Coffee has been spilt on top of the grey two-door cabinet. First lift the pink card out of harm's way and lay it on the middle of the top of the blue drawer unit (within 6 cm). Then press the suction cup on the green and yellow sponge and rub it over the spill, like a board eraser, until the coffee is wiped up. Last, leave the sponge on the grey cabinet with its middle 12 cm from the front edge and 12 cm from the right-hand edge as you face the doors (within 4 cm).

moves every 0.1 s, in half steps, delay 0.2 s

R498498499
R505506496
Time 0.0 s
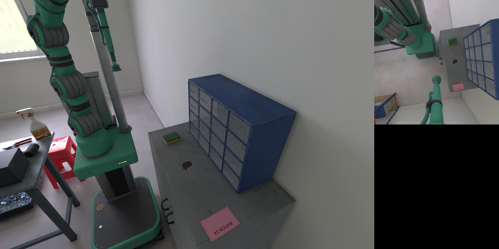C535 R443541384500600500591500541040e373516426

R512516491500498500500
R525534482500494500500
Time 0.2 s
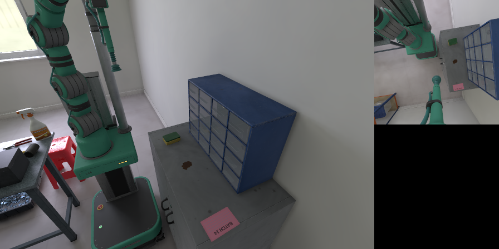C535 R443541384500600500591500541040e373516426

R538554472500490500500
R551568463500488500500
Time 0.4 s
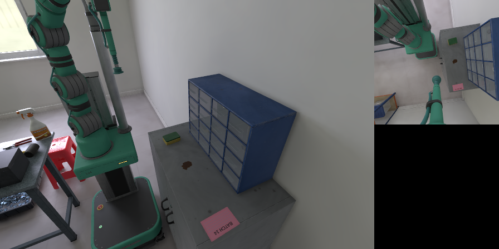C535 R445544383500600500591500542040e374516426

R556574462500486500500
R559574461499486497500
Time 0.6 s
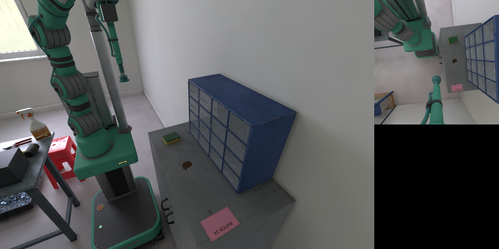C535 R450551380499600500589500546040e375516425

R556576462499486497500
R556576462499488497500
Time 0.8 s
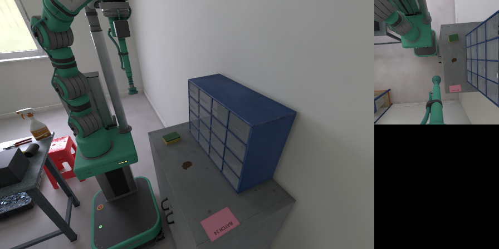C535 R457559376499600501586501550040e379516422

R557576460498488499500
R557574460498486499500
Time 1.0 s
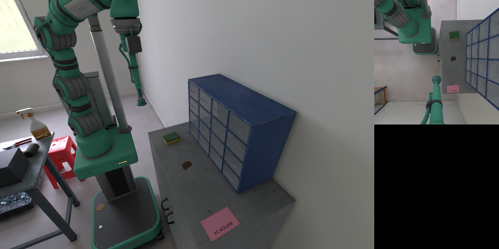C535 R463568372499600501584500555040e383517420

R556576462499486497500
R556574462499486497500
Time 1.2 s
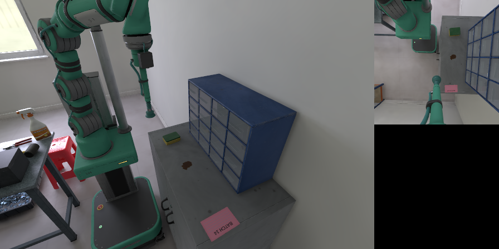C535 R470576367499600500581501558040e388518417

R556574462499486497500
R559576461499486497500
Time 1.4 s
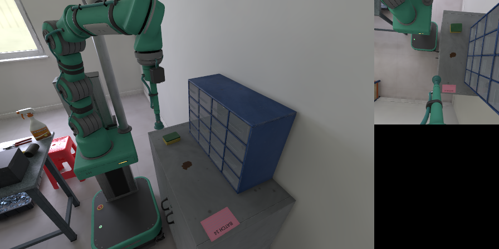C535 R476585363499600501578500563040e394520413

R556576462499488497500
R556574462498488499500
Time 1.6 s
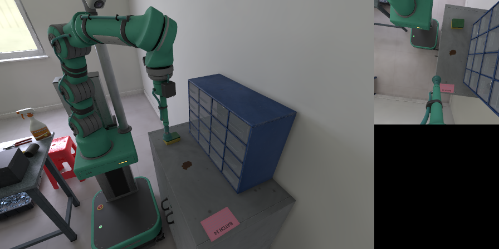C535 R483593359499600501574500567040e400522410

R556574462497486498500
R556576462498486496500
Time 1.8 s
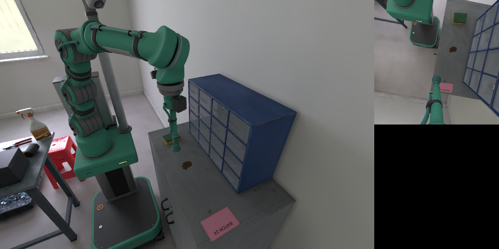C535 R489602355499600501571500570040e406526406

R556574462499486497500
R556574462499488497500
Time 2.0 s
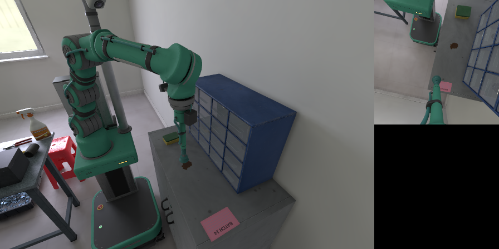C535 R496610351499600500567500574040e413530402

R556578462499488497500
R554578463499488497500
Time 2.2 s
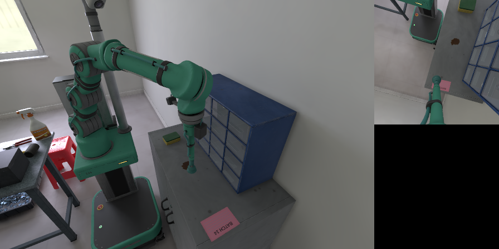C535 R502618347499600501564500577040e419535398

R553578464498488499500
R552578466497488498500
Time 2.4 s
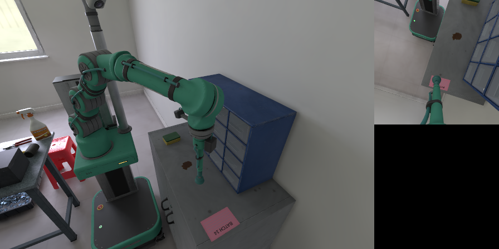C535 R508627343499600501560500580040e426541393

R550582468498488496500
R545580469499492497500
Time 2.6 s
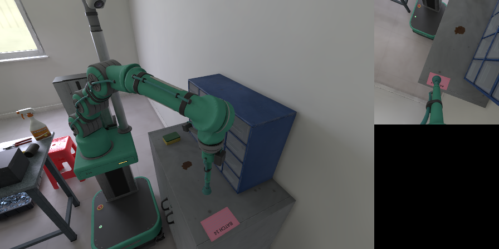C535 R514636339499600501556500583040e432548389

R541578471
R533564478
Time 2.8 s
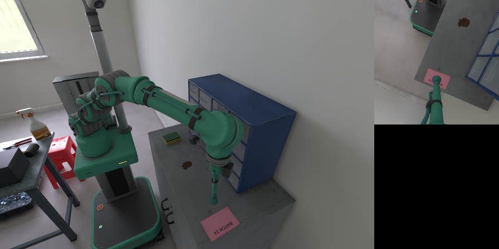C535 R520646335499600501553500585040e438556386

R520542487
R509518494
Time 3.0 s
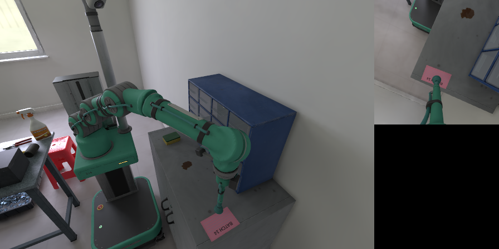C535 R524654332499600501552500585040e443565383

R501506498
hold
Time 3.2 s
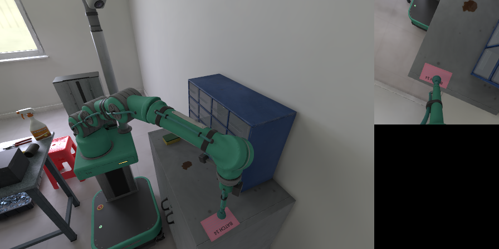C535 R526658331499600500552500585040e445570381

R497496501
hold
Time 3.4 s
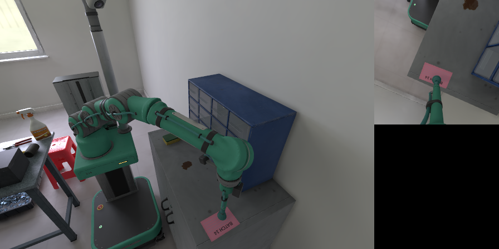C535 R527659331499600500552500585040e445571381

hold
R497496501
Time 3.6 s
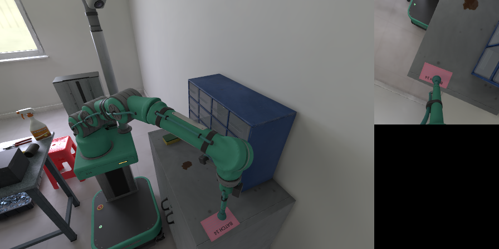C535 R527659331500600500552500585040e445571381

R496494502
hold
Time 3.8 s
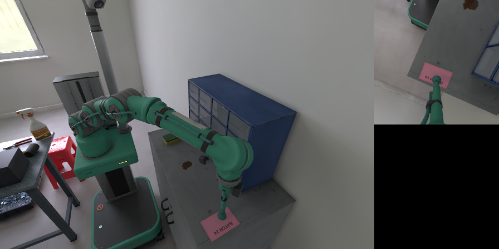C535 R527659331500600500552500585040e445571381

R497494501
hold
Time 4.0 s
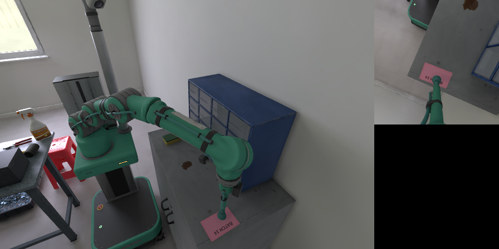C535 R526658331500600500552500585040e445570381

hold
R496506500500500500460
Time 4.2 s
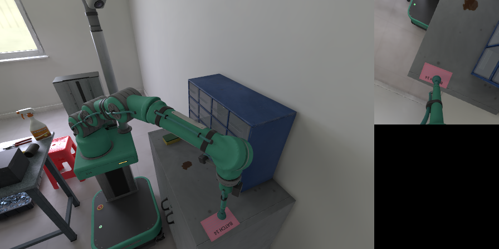C535 R526658331500600500552500585040e445570381

R496518500
R496534500
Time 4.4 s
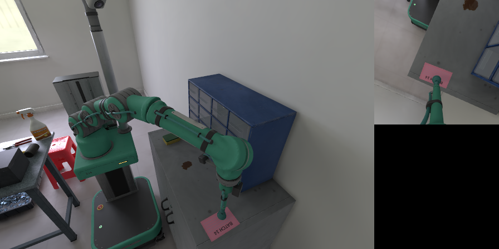C535 R526658331500600500552500585040e445570381

R496542500
R496538500
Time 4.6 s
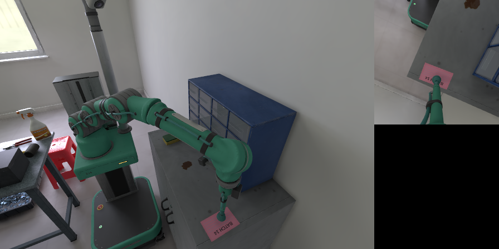C535 R526661331500600500552500585040e445571381

R496526500
R497518501
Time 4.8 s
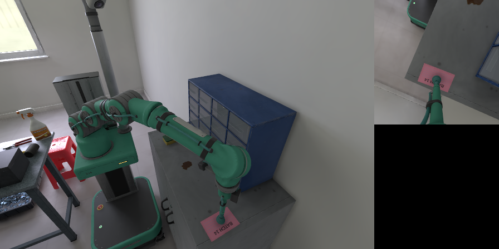C535 R526667331499600500552500585000e446572381

R497516501
R497508501
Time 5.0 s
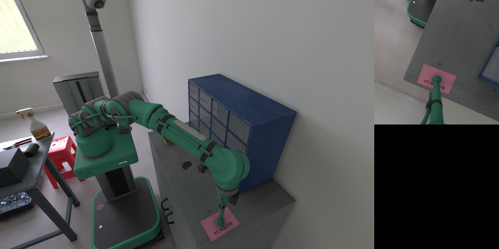C535 R526669331499600500552500585000e446573380

hold
hold
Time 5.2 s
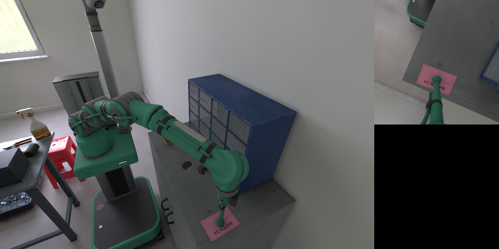C535 R526670331500600500553500585000e446573380

R496490502
R495472504499498497500
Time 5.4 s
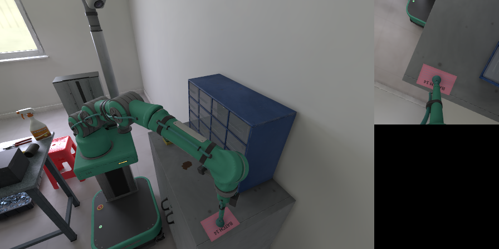C535 R526670331500600500553500585000e446573380

R494438510
R491412518498496496500
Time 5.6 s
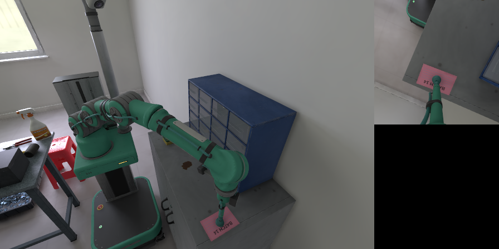C535 R526669331500600500552500585000e446573380

R488400528498494496500
R483400534499494497500
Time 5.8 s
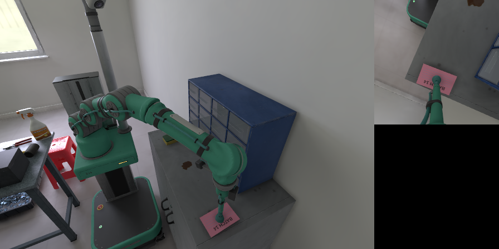C535 R525662332502600499552500586000e444568382

R481402538499496497500
R479402541499496497500
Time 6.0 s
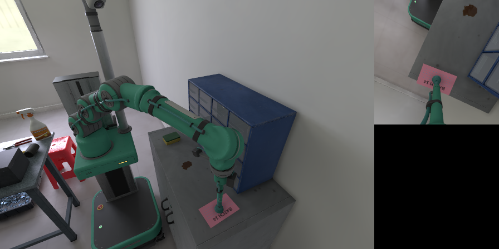C535 R524651335504600498549500587000e440561385

R479402546499496497500
R481404547499494497500
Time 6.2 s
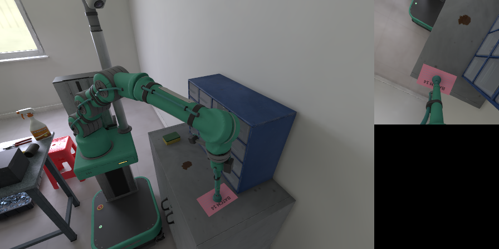C535 R522641340505600498548500588000e436553389

R480406544499494497500
R478404543499496497500
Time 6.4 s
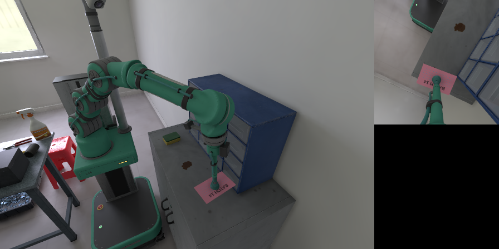C535 R520630345507600497546499589000e432547393

R480404544499496497500
R480404544499494497500
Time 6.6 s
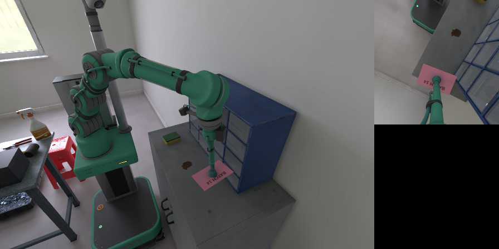C535 R518620349509600496545499590000e427541397

R480404544499494497500
R479404546499496497500
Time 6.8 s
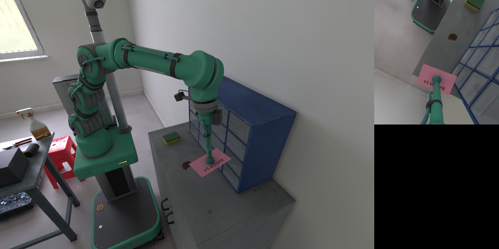C535 R516610354510599496543499590000e423536400

R481404547499496497500
R483406546499494497500
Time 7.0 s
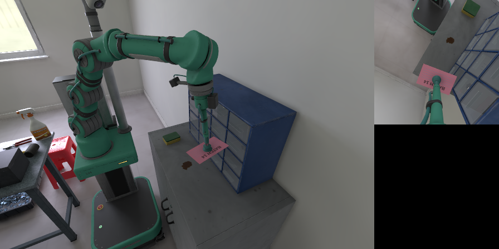C535 R514599359512599495541499591000e419533404

R489410552499494497500
R495412558498494496500
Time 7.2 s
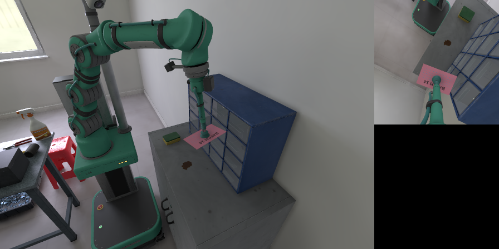C535 R512589364513599495540499592000e416530407

R503420568498494496500
R514432577498492496500
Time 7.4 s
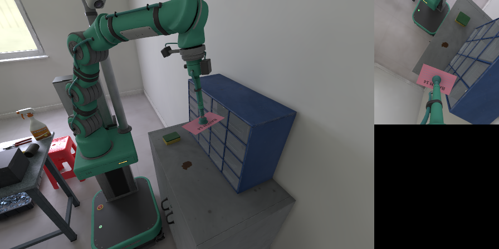C535 R511579370515599494537500593000e414528409

R529452583500486496500
R541466586500480496500
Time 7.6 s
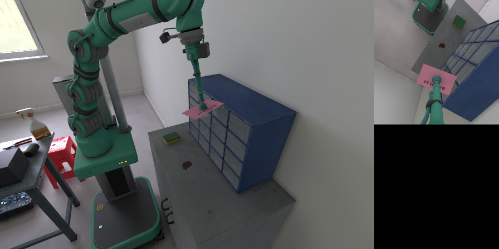C535 R512571378517598493535500594000e413527412

R550484587500478496500
R557498587501480494500
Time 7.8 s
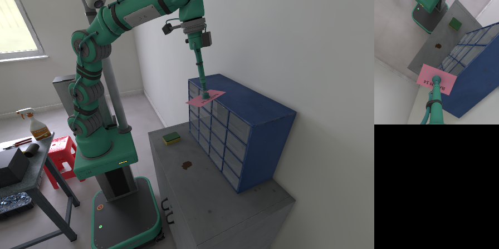C535 R515566388519598494530500596000e414527415

R559508583501480494500
R560510582501482494500
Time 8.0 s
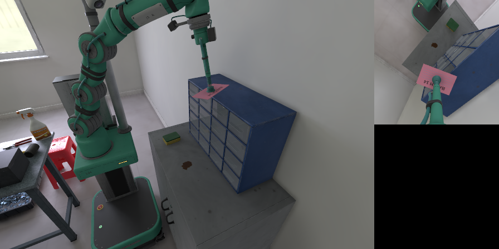C535 R521565397520598495522500598000e418529417

R562514583500484496500
R560516582500484496500
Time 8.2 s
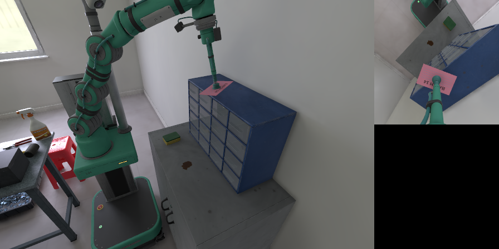C535 R528567407522597497514500599000e423531420

R551526569501486498500
R538532552502488501500
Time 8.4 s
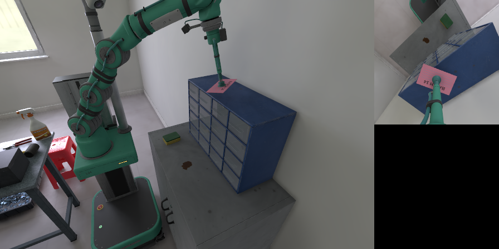C535 R535568416524597498509500600000e429535423

R524536534501492503500
R512534519500496504500
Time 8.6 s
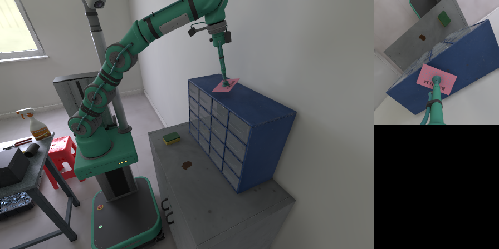C535 R540572423524597499504500600000e435540426

R503526507500498504500
R500520500502500504530
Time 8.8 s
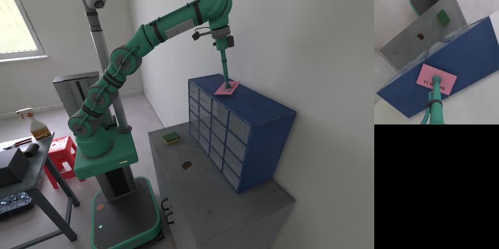C535 R542576427522598499501500600000e438543427

R498510499502500501500
R499500497
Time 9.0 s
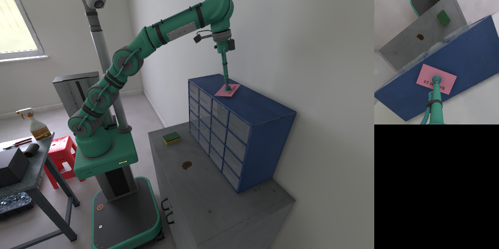C535 R543579427520598499501501600000e440544428

hold
R499498497
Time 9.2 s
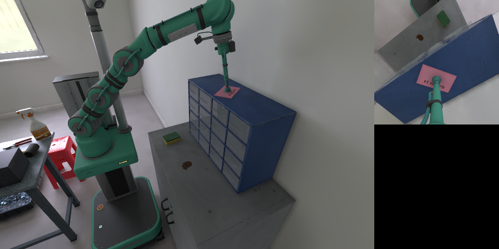C535 R543579427520598500501500600040e440544427

hold
hold
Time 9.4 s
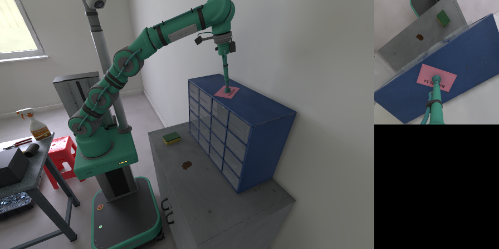C535 R543580427520598500501500600040e440545427

hold
hold
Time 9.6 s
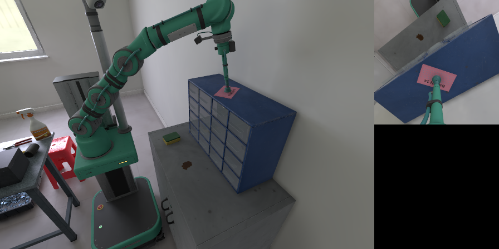C535 R543579427520598500501500600040e440544427

hold
hold
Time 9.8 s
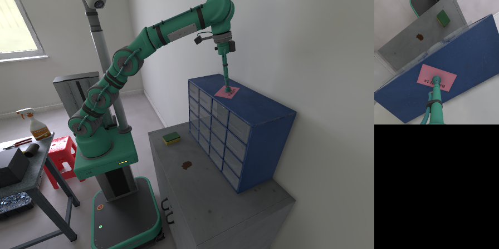C535 R543579427520598500501500600040e440544427

R497498498
hold
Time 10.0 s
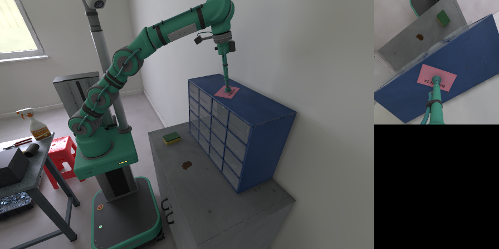C535 R543579427520598500501500600040e440544427

hold
hold
